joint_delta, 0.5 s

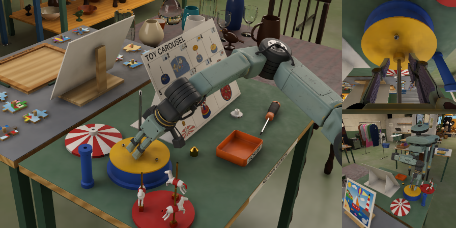R joints 20 105 -85 110 -106 88 -93, 720 287 83, 53 4 -85, -8 100 0, 44. Torso joints 618. Base. Camera -20 1034 835, 55 -65 -52, -74 -67 4

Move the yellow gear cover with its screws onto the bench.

R499499498498498498499474 B500500500
